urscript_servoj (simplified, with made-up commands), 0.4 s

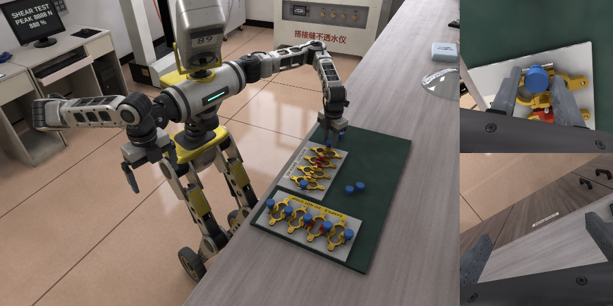R joints 12 115 13 117 -56 100 -150, 292 -362 297, 0 0 -100, 0 100 0, 110. L joints 87 75 -96 116 -94 83 120, 372 332 61, 0 0 -100, 98 -19 0, 35. Torso joints 359. Base. Camera 934 -608 881, -61 48 -63, 66 74 -8
right: servoj([0.2172, 2.0115, 0.2258, 2.0444, -0.9715, 1.7457, -2.6113])
right: rq_move(0)
left: servoj([1.5226, 1.3163, -1.6672, 2.0308, -1.6457, 1.4509, 2.1008])
left: rq_move(173)
set_torso([0.359])
set_base([0.000, 0.000, 0.0000])

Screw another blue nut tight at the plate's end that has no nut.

left: rq_move(255)
set_base([0.000, 0.000, 0.0001])
